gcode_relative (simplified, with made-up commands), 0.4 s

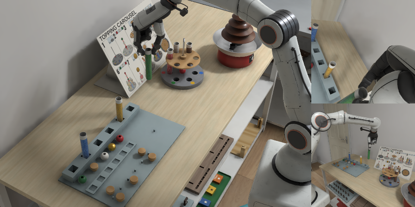R 701 -160 293, -2 4 -100, 87 49 0, 9, tips 21 45 176, 22 86 178, 9 63 90, -15 60 80, -31 59 72. Base. Camera 115 1178 1290, 29 -70 -66, -92 -39 0

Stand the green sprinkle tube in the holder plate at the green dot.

G91 G1 X-20.4 Y-89.3 Z-15.0 A-0.8 B-0.4 C-3.5 S0.0
